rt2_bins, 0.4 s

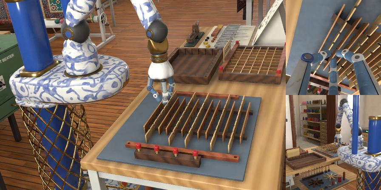R 432 -77 88, 0 -1 -100, 100 2 0, 16, tips 0 -16 146, 14 8 147, -14 8 147. Base. Camera 871 -1140 671, -39 81 -44, 92 38 -12

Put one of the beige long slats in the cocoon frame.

0 124 128 105 129 126 125 226 128 128 128 128 128 128 128 128 128 128 128 128
